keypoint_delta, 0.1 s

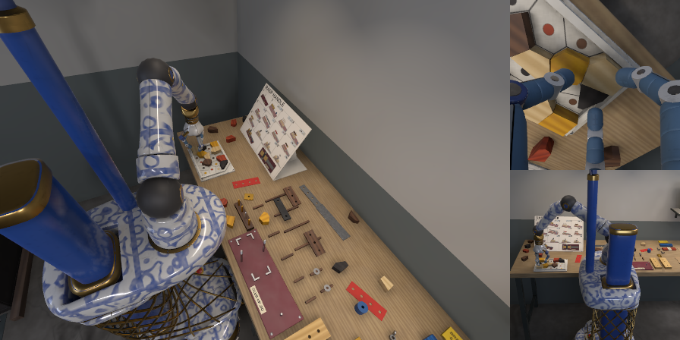R -263 782 877, 0 100 0, -60 -1 80, 47, tips 0 -31 147, 28 16 147, -27 16 147. Base. Camera 842, 3 74 68, 100 -4 0

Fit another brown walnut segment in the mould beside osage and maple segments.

R507498496496501503503501498t500500500i500500500m500500500 B500500500
